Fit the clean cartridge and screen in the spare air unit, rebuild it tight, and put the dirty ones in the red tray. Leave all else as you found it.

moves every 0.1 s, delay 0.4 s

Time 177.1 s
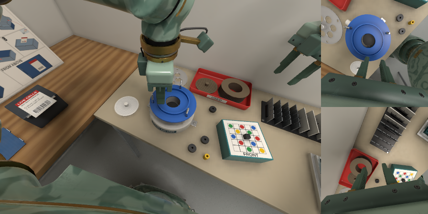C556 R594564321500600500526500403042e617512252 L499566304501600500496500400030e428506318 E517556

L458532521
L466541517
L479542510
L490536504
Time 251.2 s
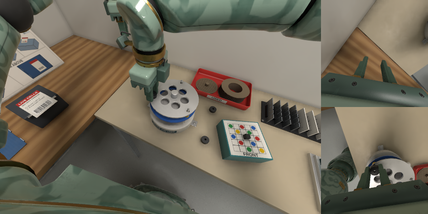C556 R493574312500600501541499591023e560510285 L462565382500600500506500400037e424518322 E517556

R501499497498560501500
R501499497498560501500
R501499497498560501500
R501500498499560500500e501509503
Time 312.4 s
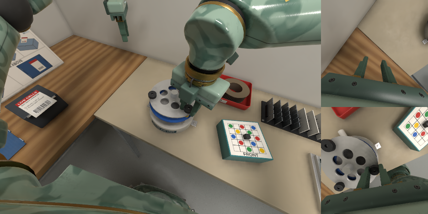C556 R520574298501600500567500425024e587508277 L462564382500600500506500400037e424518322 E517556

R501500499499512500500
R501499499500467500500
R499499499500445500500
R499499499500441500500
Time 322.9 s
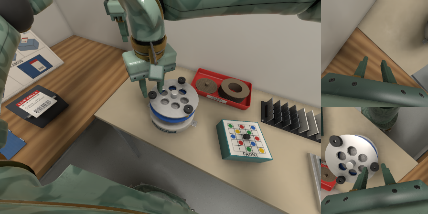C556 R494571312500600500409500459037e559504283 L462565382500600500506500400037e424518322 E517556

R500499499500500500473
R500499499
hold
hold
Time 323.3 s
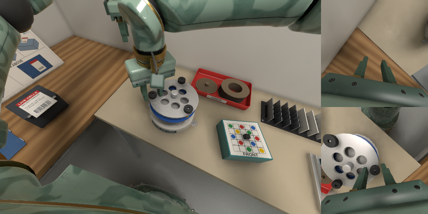C556 R494574312500600500409500459037e559507284 L462565382500600500506500400037e424518322 E517556

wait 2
R500499500500523500500
R500499500500545500500
R501499500499555500500
R501499500499555500500
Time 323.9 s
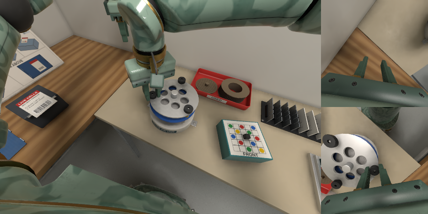C556 R494574311500600500409500459024e560507284 L462565382500600500506500400037e424518322 E517556

R501499500499556500500
R501499500500556500500
R502499500499556500500
R502499500499556500500
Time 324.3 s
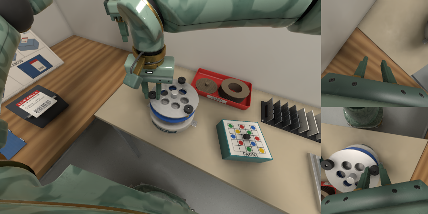C556 R494574311500600500402500519024e560507284 L462565382500600500506500400037e424518322 E517556

R502499500499556499500
R502499500499556499500
R502499499499556499500
R503499499499556499500
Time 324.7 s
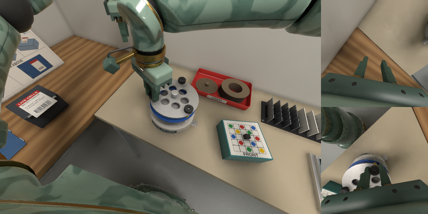C556 R493574311500600500438500579024e560508284 L462565382500600500506500400037e424518322 E517556

R503499499499557499500
R502499498499556499500
R502498498499556500500e501505502
R502498498499556500500
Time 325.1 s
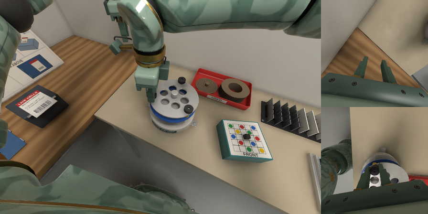C556 R493574312499600501524499597024e560508284 L462565382500600500506500400037e424518321 E517556

R502498498498556500500
R502498498498557500500
R501498498499556500500
R501498499500556500500
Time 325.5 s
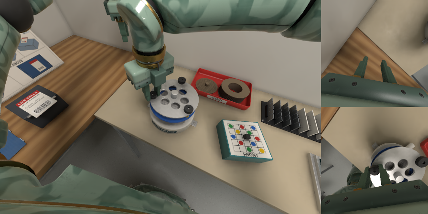C556 R493575312500600501587500549024e560510284 L462565382500600500506500400037e424518321 E517556

R501498499499557500500
R502498499499555500500
R502498499499542500500
R502498499500528500500
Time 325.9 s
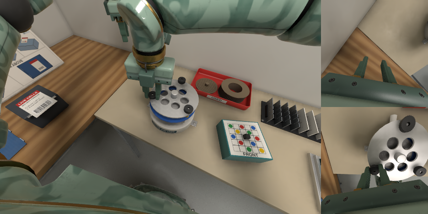C556 R493575312500600500596500471023e561511285 L462565382500600500506500400037e424518321 E517556

R502498499500521500500
R502498499500520500500
R501498499499520500500
R501498499499520499500
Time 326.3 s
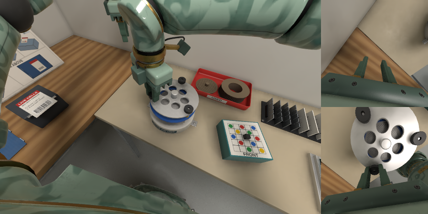C556 R494575312500600500557500418023e561513286 L462565382500600500506500400037e424518321 E517556

R501499499500496500500
hold
hold
hold
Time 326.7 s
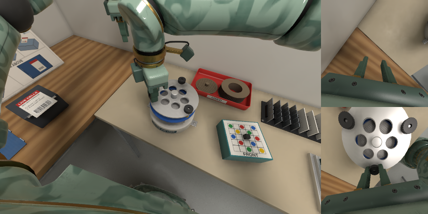C556 R493575312499600500532500405023e561514286 L462565382500600500506500400037e424518322 E517556

hold
R501499499500507500500
R501499499500514500500
R501499499500512500500
hold
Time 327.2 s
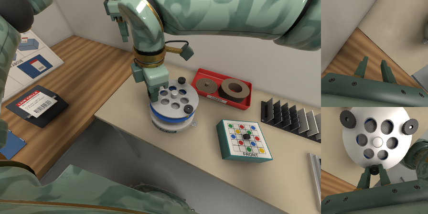C556 R493575312500600500538500408023e561513286 L462565382500600500506500400037e424518322 E517556

hold
R501499499500502499514
hold
hold
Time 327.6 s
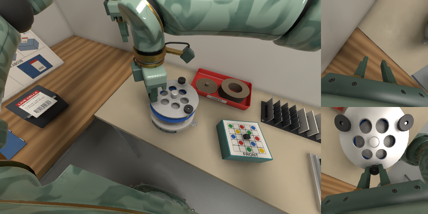C556 R493575312499600500528501404023e561514286 L462565382500600500506500400037e424518322 E517556

hold
R500498499500498500500
R501490500500490500500
R503482502500480500500
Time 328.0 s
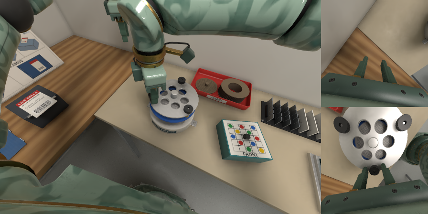C556 R494575312500600500526500403037e561514286 L462565382500600500506500400037e424518322 E517556

R506482504501465500500
R509488505501452500500
R511493506500445500500
R511496506500444500500
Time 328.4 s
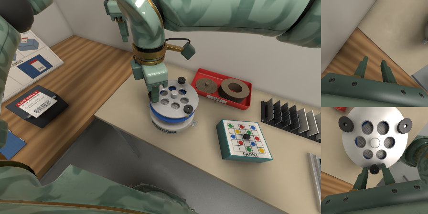C556 R494572312500600500535500406037e561512285 L462565382500600500506500400037e424518321 E517556

R511497506501444500500
R511498506501443500500
R510498506501444500500
R510499506500444500500
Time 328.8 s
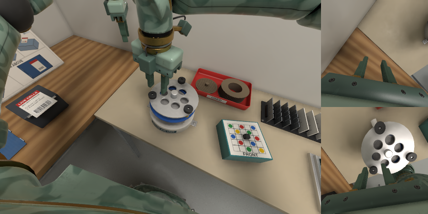C556 R498567314500600500587500451037e563508284 L462565382500600500506500400037e424518322 E517556

R510499507501444500500
R511498507501443500500
R511498506501444500500
R510499506501444500500
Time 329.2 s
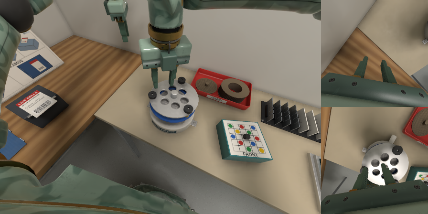C556 R502567317500600500595500531037e566506283 L462565382500600500506500400037e424518322 E517556

R510499507501444500500
R511498507501444499500
R511498506501444499500
R510499505500444500500
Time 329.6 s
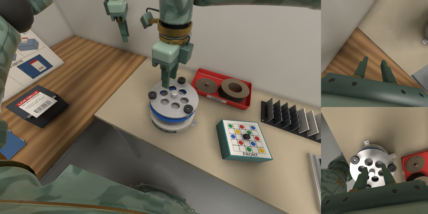C556 R507567320500600500541500591037e568505282 L462565382500600500506500400037e424518322 E517556

R510499506500444500500
R510498507501443500500
R511498507501443500500
R511498506501445499500
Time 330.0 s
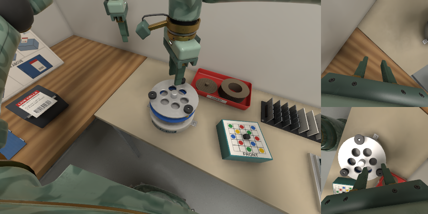C556 R511566323500600501471499596037e570504281 L462565382500600500506500400037e424518322 E517556

R508499504501455499500
R506499503501466500500
R503499502500480500500
hold
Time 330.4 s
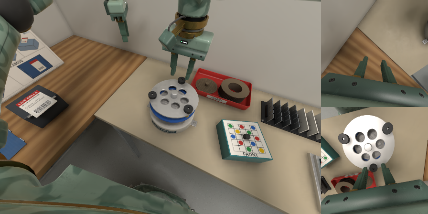C556 R516566326500600500406500533037e572504281 L462565382500600500506500400037e424518322 E517556

hold
hold
R500509499500497500500
R500519499500495500500
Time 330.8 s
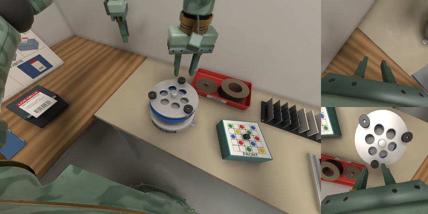C556 R518566328500600500400500491037e573504280 L462565382500600500506500400037e424518322 E517556

R500521499500496500500
R500516499
R500508499
hold
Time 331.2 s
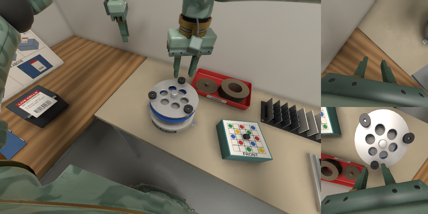C556 R518568328500600500401500489037e573505281 L462565382500600500506500400037e424518322 E517556

hold
R499499500500500500472
hold
R500500499
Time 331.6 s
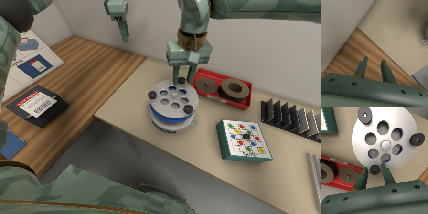C556 R518574328500600500401500486037e574508282 L462565382500600500506500400037e424518322 E517556

hold
hold
hold
R500500499500522500500
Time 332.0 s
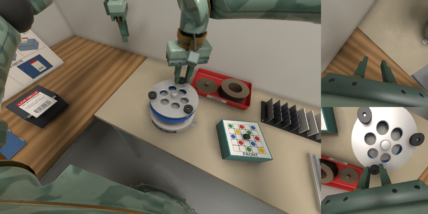C556 R518574328500600500401500486025e573508282 L462565382500600500506500400037e424518322 E517556

R500500499500545500500
R500500499500555500500
R501500499499555500500
R501500499499555500500
R501500499499556500500
R501500499499555500500
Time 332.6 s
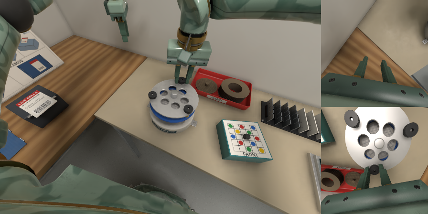C556 R518574328500600500402500518025e574509282 L462565382500600500506500400037e424518322 E517556

R501500499499555500500
R501499499499555501500
R501499499499556501500
R501499498499556500500
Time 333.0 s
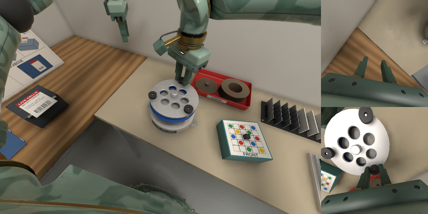C556 R518574328500600501445499584025e574509282 L462565382500600500506500400037e424518322 E517556

R501499498499555500500
R501499498499556501500
R501499498498555501500
R501499498498555501500e501506502
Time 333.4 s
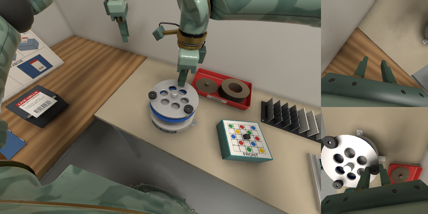C556 R518574328500600501514499599025e574510282 L462565382500600500506500400037e424518321 E517556

R501499498499555501500
R501499498499555501500
R501499498499555501500
R501499498499555501500
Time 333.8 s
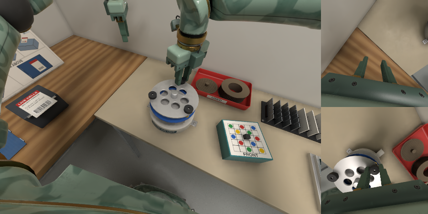C556 R518574328500600501587499549025e575511283 L462565382500600500506500400037e424518321 E517556

R501499498499556502500
R501499498499556502500
R500499498499554501500
R500499499500493500500
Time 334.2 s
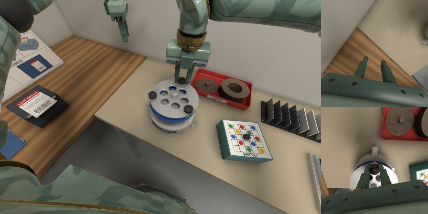C556 R518574328501600501596499472025e575513283 L462565382500600500506500400037e424518321 E517556

hold
hold
hold
hold
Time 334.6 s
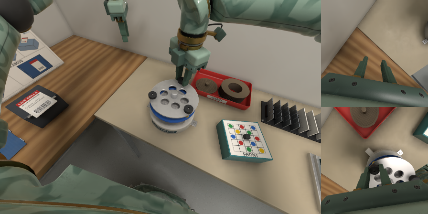C556 R518574328500600500547501412025e576515284 L462565382500600500506500400037e424518321 E517556

R501499499501507500500
R501499499501513499500
R501499499500511500500
hold
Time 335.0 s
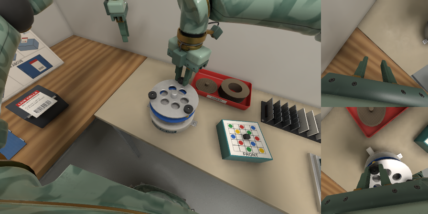C556 R518574328500600500566500425024e575514284 L462565382500600500506500400037e424518321 E517556

R501499499500501500500
hold
R501499499500501500500
R501499499500506500500
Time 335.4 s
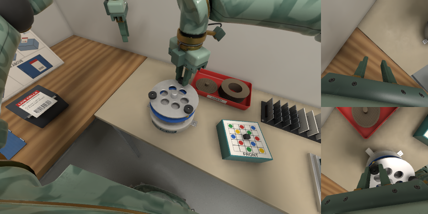C556 R518574328500600501557500418023e575514284 L462565382500600500506500400037e424518322 E517556

R501499499500511500500
R501499499500514500500
R501499499500513500500
R501499499500509500500
hold
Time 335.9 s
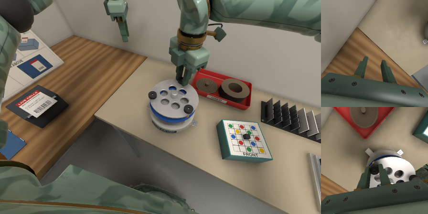C556 R518574328500600501552500415023e576514284 L462565382500600500506500400037e424518322 E517556

hold
R500499499500501500514
hold
hold
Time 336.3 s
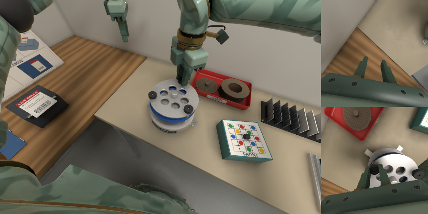C556 R518574328500600501540501408023e576515284 L462565382500600500506500400037e424518321 E517556

hold
R500497499
R502485497
R506474494500500500523
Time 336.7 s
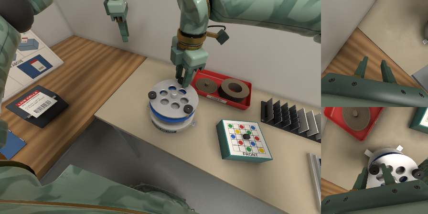C556 R518574328500600501539501408037e575515284 L462565382500600500506500400037e424518322 E517556

R516472485
R527477477
R534486471
R538493467
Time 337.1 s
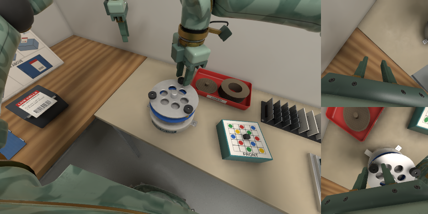C556 R519570327500600501539501408037e576513283 L462565382500600500506500400037e424518321 E517556

R540496466
R540497466
R540497466
R540497466
